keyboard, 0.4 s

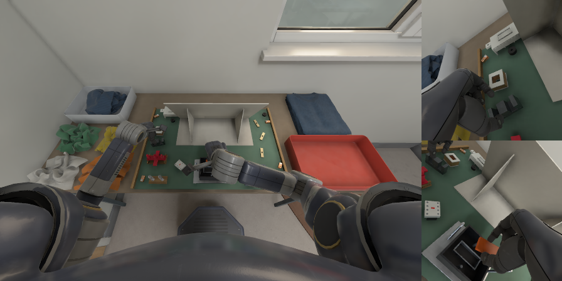R 3 536 238, 0 100 1, -22 -1 98, 11, tips 15 27 125, 15 62 125, 6 44 66, -10 42 58, -22 41 53. L -284 600 388, 0 100 0, 23 0 -97, 22, tips 15 -21 124, 15 -73 125, 6 -43 74, -10 -40 66, -21 -39 60. Base. Head 0 58. Camera 1473, 0 85 53, 100 0 0

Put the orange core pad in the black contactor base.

R> a15 f63 s5 e11 x11 L> a1
